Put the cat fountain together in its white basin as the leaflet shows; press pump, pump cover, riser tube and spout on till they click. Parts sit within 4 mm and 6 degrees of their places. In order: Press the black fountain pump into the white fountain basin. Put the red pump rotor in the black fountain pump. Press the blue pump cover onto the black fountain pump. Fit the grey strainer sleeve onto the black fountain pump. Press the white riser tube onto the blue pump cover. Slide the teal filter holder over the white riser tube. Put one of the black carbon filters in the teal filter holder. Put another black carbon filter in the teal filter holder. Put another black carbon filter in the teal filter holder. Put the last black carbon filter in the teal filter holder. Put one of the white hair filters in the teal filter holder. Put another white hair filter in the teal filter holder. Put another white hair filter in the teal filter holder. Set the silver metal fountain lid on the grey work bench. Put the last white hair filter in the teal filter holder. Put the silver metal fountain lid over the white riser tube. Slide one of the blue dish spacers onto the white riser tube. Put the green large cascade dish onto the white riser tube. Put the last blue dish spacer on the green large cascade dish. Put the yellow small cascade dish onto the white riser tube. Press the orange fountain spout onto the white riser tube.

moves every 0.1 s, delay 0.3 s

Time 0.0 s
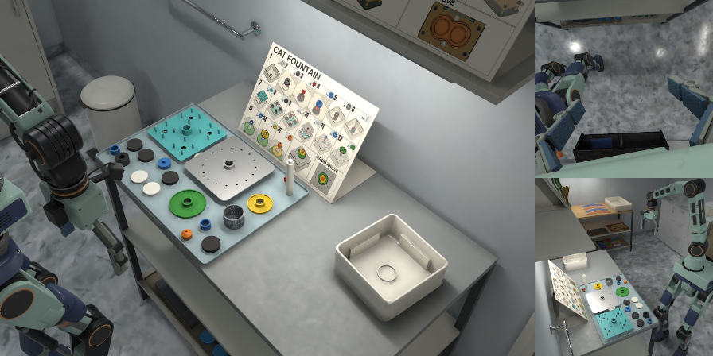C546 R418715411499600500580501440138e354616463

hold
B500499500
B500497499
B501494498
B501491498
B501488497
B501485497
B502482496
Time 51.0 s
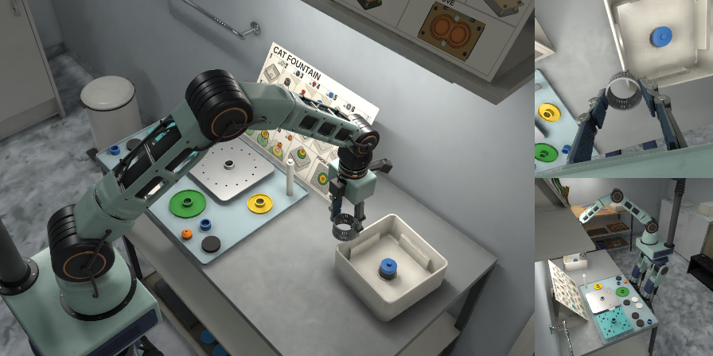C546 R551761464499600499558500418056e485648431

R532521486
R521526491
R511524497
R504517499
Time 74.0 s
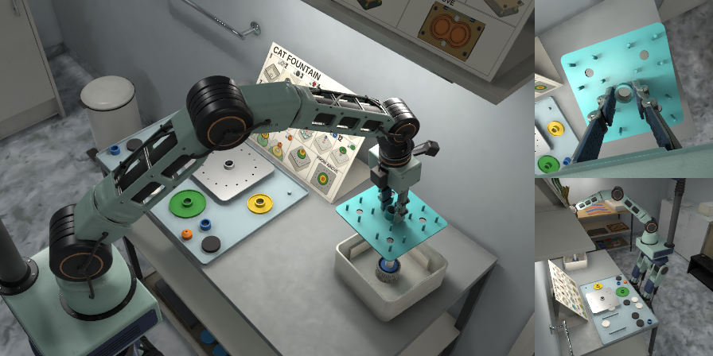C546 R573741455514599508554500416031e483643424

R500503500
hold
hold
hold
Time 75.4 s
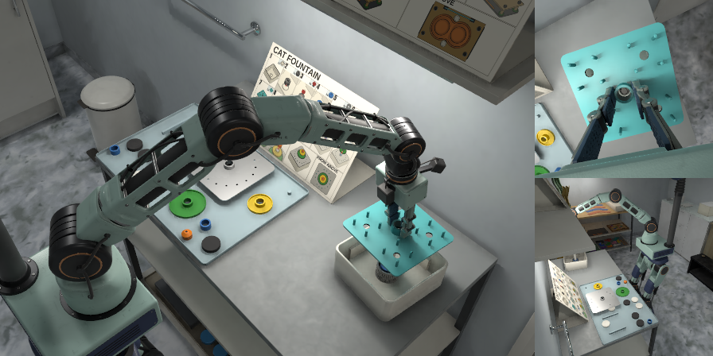C546 R574748454514599508554499416031e486646424

hold
hold
hold
R500507500
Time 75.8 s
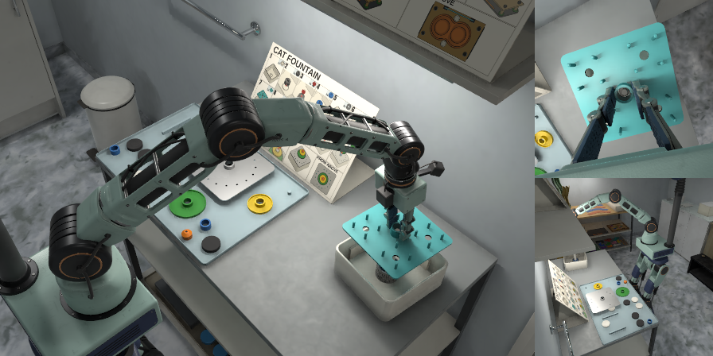C546 R574751454514599508554499416031e486647424

R500516500
R500525500
R500528500
R500530500e510514498
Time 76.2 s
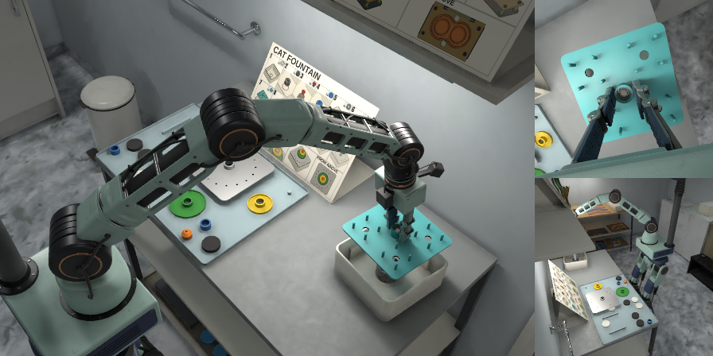C546 R574753454514599508554499416031e487648424

R500530500e510514498
R500528500
R500525500
R499520500
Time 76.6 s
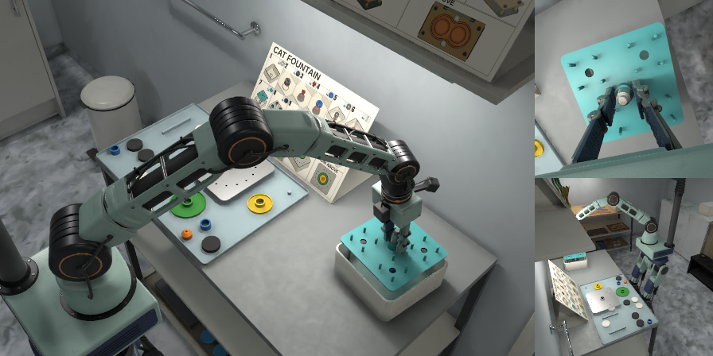C546 R574766454514599508554499416031e491654424

R499516500
R500511500
R500507500
R500503500
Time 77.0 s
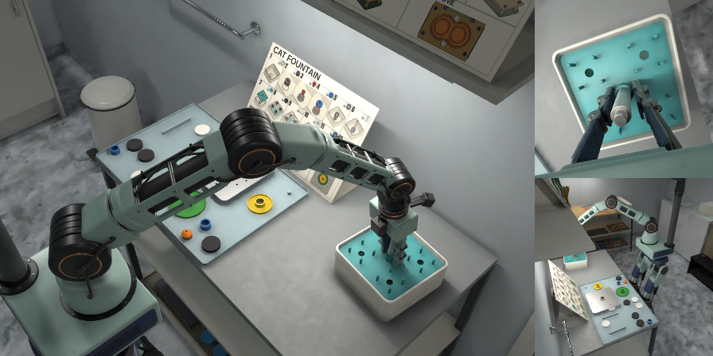C546 R574776454514599508554499416031e494659425

hold
hold
R500500500500500500511
hold
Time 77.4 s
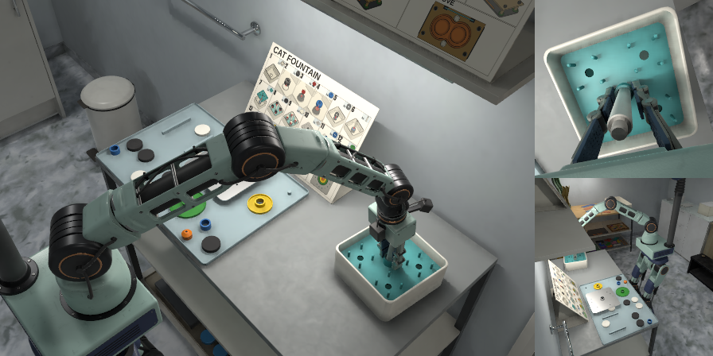C546 R574779454514599508554499416031e495660425

hold
hold
R500495500
R500485499
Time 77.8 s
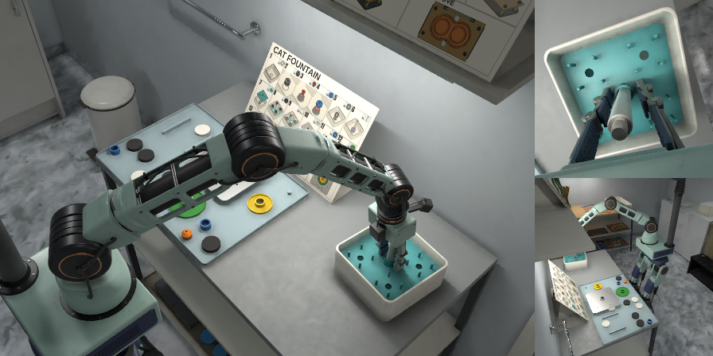C546 R574779454514599508554499416042e495660425

R500471499
R500458500
R500450501
R500447500
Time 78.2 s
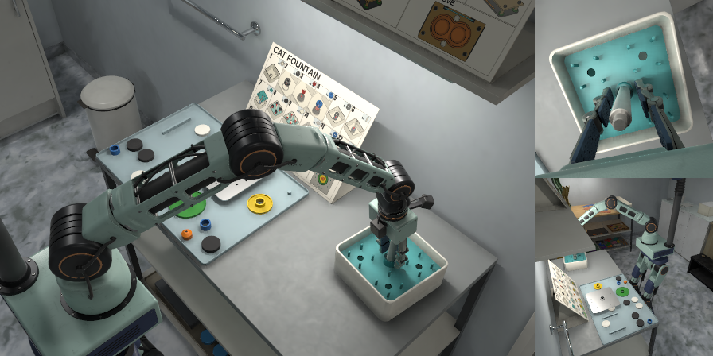C546 R574772454515599508554499416042e493656424

R492453504
R480462511
R467478519499500501500
R459494524499499502500
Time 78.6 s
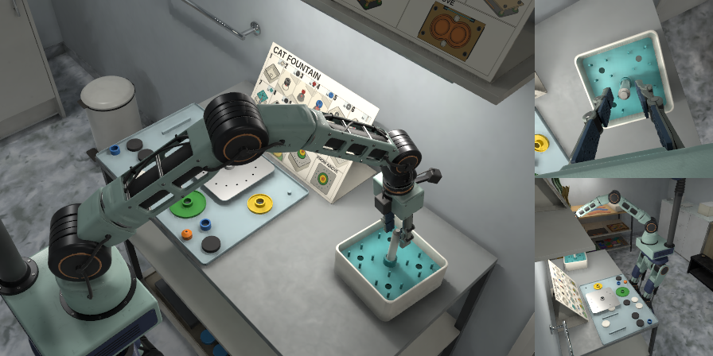C546 R573751454515599508554499416042e486646423

R456505526499499502517
R454510526
R454512526499500502500
R454513526
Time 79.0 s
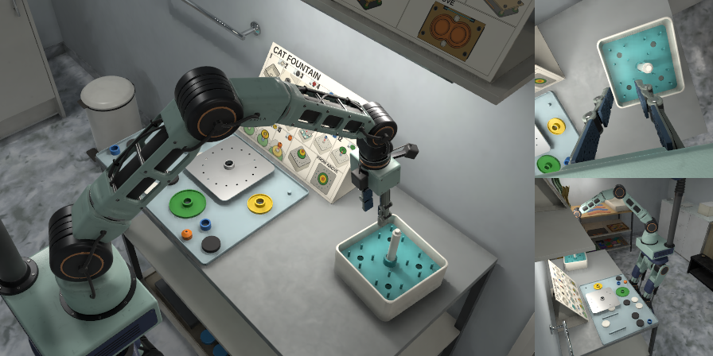C546 R556746464514599507554499416044e475636427

R455514526499500502500
R455513525499499502500
R455513525499499502500
R454514525499500502500
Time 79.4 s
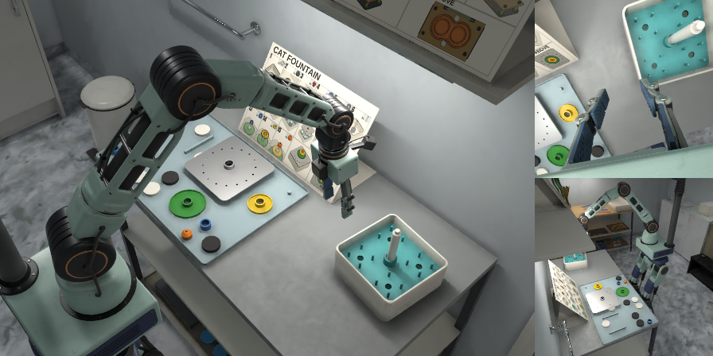C546 R536751476512599506554498416059e467631433

R454514526499500502500
R455513526499499502500
R454514526499499503500
R455514526
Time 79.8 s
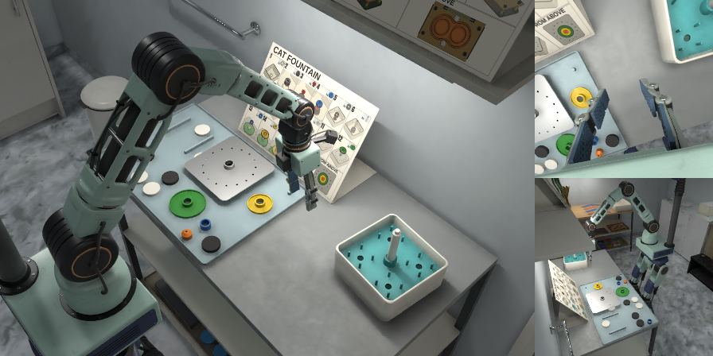C546 R517757487510599504555498416059e460629440

R455514526499499502500
R454513526499499502500
R454513526
R455514525500500502500
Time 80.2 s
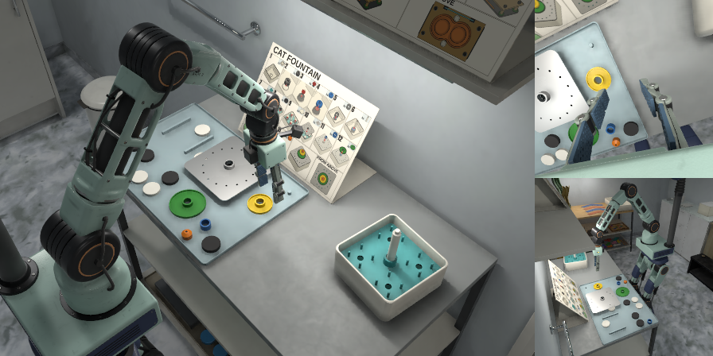C546 R497763499507600503556498417059e454630448

R455514525499500503500
R455513526
R454513526499499502500
R454514526
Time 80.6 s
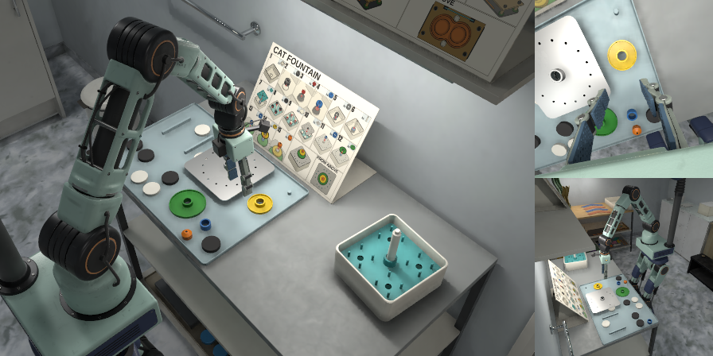C546 R477769510505600501556499417059e447633457

R455514526
R454514526500500502500
R455513526
R455514525499499502500
